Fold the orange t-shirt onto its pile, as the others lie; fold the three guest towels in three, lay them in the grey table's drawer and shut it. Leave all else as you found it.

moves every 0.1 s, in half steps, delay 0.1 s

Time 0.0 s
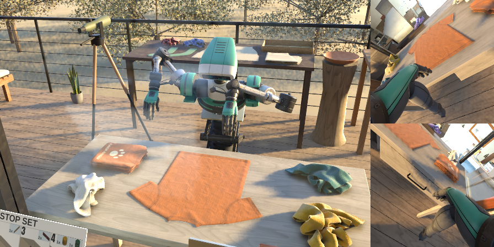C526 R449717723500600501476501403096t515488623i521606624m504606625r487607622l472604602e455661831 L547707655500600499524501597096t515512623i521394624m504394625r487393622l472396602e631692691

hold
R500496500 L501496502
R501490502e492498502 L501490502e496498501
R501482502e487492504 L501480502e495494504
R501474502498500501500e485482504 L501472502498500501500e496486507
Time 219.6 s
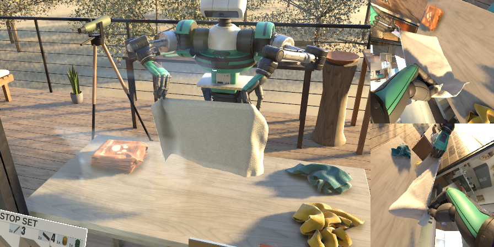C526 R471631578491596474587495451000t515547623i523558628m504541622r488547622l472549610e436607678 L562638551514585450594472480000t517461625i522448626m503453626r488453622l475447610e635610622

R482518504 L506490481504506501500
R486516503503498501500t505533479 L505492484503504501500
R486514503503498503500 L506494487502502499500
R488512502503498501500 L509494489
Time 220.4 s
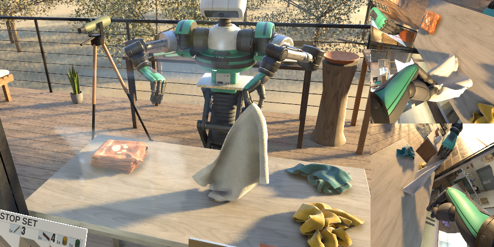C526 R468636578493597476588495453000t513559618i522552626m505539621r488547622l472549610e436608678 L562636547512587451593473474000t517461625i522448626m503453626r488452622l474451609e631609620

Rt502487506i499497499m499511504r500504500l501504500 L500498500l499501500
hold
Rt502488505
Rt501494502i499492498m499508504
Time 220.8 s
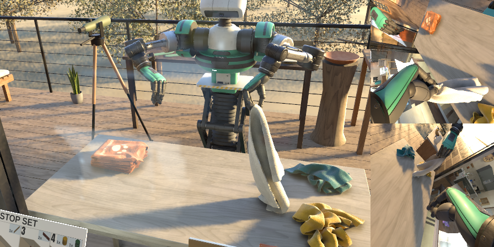C526 R468636578493597476588495453000t514557620i523555627m505541620r488550621l473552610e436608678 L562636547512587451593473474000t517461625i522448626m503453626r488452622l474452609e631609620

Rt501493501
Rt500490502i499494498m499509504 Ll500501500
Rt499488503i499496499m498511504
Rt499489503i500497499m498511505
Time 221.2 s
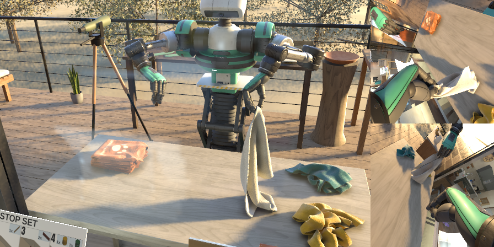C526 R468636578493597476588495453000t514555618i523553627m505540619r488551622l473553610e436608678 L562636547512587451593473474000t517461624i522448626m503453626r488452622l473452609e631609620

Rt499491502i500497499
Rt498491502
hold
Rt498491503i500499500
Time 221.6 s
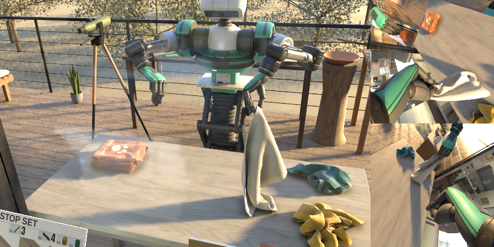C526 R468636578493597476588495453000t514554617i524552626m505539618r488551622l473553610e436608678 L562636547512587451593473474000t517461624i522448626m503453626r488452622l473453609e631609620

Rt497491503m497511507
Rt497491502
hold
Rt496491502i501500500m496511507
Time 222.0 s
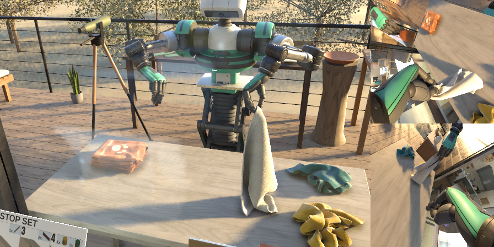C526 R468636578493597476588495453000t515553617i525552626m505539618r487551622l473553610e436608678 L562636547512587451593473474000t517461624i522448626m503453626r488452622l473453609e631609620

Rm496512507
Rt496491502i501501500
hold
hold
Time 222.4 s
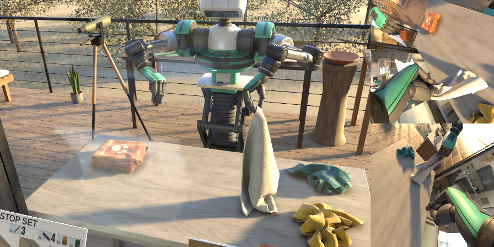C526 R468636578493597476588495453000t515552616i526551626m505539618r487551622l473553610e436608678 L562636547512587451593473474000t517461624i522448626m503453626r488452622l473453609e631609620

Rt495492502
hold
hold
hold
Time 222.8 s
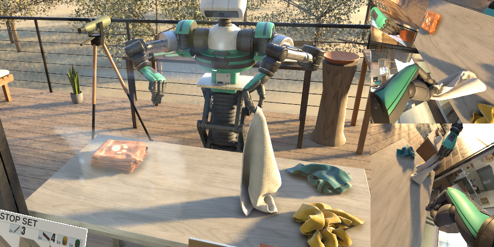C526 R468636578493597476588495453000t515551616i525550626m505539618r487551622l473553610e436608678 L562636547512587451593473474000t517461624i522448626m503453626r488452622l473453609e631609620

hold
hold
hold
Rm495512508
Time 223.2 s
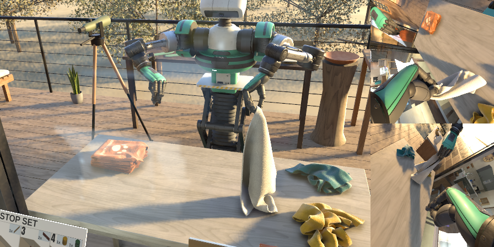C526 R468636578493597476588495453000t515551616i525550626m505539618r487551622l473553610e436608678 L562636547512587451593473474000t517460624i522448626m503453626r488452622l473453609e631609620

hold
hold
hold
hold
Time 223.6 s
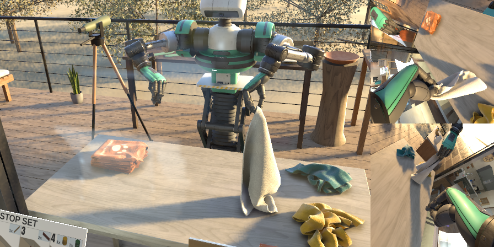C526 R468636578493597476588495453000t515551616i525550626m505538618r487551622l473553610e436608678 L562636547512587451593473474000t517460624i522448626m503453626r488452622l473453609e631609620

hold
hold
hold
hold
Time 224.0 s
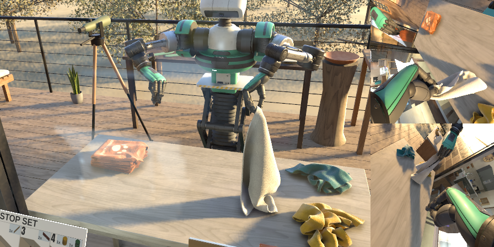C526 R468636578493597476588495453000t515551616i525550626m505538618r487551622l473553610e436608678 L562636547512587451593473474000t517460624i522448626m503453626r488452622l473453609e631609620

hold
hold
hold
hold
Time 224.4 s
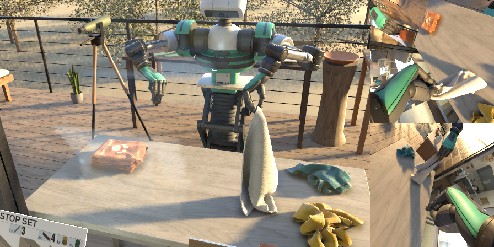C526 R468636578493597476588495453000t515551616i525550626m505538618r487551622l473553610e436608678 L562636547512587451593473474000t517460624i522448626m503453626r488452622l473453609e631609620

hold
Rm494513508
hold
hold
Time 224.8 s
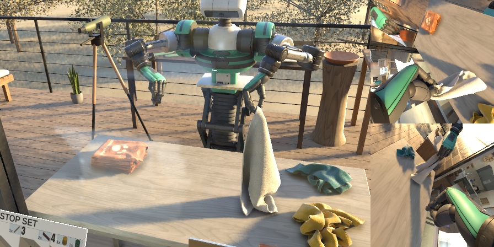C526 R468636578493597476588495453000t515551616i525550626m505538618r487551622l473553610e436608678 L562636547512587451593473474000t517460624i522448626m503453626r488452622l473453609e631609620

hold
hold
hold
hold
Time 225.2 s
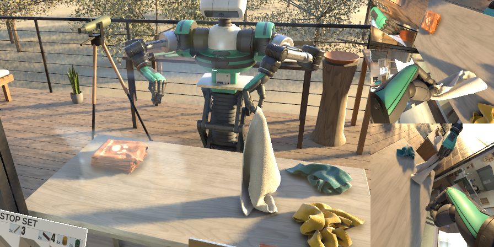C526 R468636578493597476588495453000t515551616i525550626m505538618r487551622l473553610e436608678 L562636547512587451593473474000t517460624i522448626m503453626r488452622l473453609e631609620

hold
hold
hold
hold
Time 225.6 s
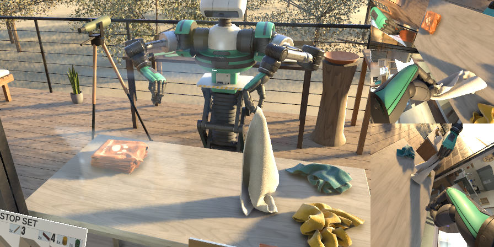C526 R468636578493597476588495453000t515551616i525550626m505538618r487551622l473553610e436608678 L562636547512587451593473474000t517460624i522448626m503453626r488452622l473453609e631609620

hold
hold
Rm494513509
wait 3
Rt497494502
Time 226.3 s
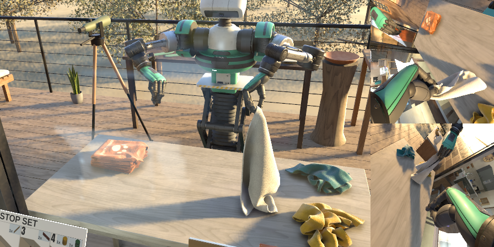C526 R468636578493597476588495453000t513549616i525549625m502548626r487551622l473553610e436608678 L562636547512587451593473474000t517460624i522448626m503453626r488452622l473453609e631609620

Ri501504501m497502500
hold
hold
Rt499498501
